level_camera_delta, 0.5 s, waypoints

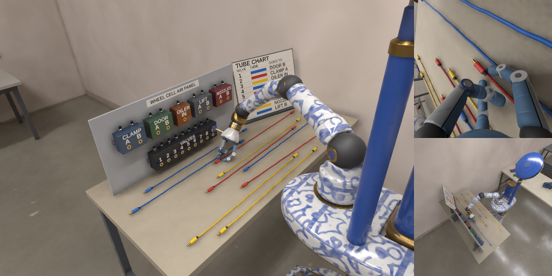R -2 795 1142, -49 74 -47, 52 68 52, 30, tips 0 29 102, 18 9 146, -18 9 146. Base. Camera 814, -5 51 86, 100 9 0

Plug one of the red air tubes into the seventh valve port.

R498505497500500500493t500500500i487495496m503501502 B500500500
